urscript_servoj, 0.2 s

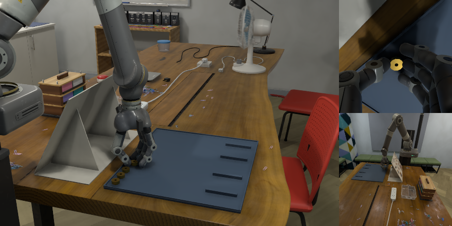R joints 37 37 -23 132 42 22 -65, 256 -326 34, 0 0 -100, 74 -67 0, 20, tips 0 -21 175, 30 15 177, 0 22 179, -30 16 177. Torso joints 752. Base. Camera -765 -787 609, 89 30 -35, 32 -95 0
servoj([0.6489, 0.6473, -0.4052, 2.3089, 0.7322, 0.3788, -1.1347])
rq_move(221)
set_thumb([0.000, -0.021, 0.175])
set_index([0.030, 0.015, 0.177])
set_middle([0.000, 0.022, 0.179])
set_ring([-0.030, 0.016, 0.177])
set_torso([0.752])
set_base([0.000, 0.000, 0.0000])

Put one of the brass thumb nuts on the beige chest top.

servoj([0.5889, 0.5945, -0.4741, 2.3222, 0.6615, 0.4345, -1.0950])
rq_move(247)
set_thumb([0.000, -0.014, 0.173])
set_index([0.030, 0.013, 0.177])
set_middle([0.000, 0.013, 0.176])
set_ring([-0.030, 0.014, 0.176])
set_base([0.000, 0.000, -0.0001])
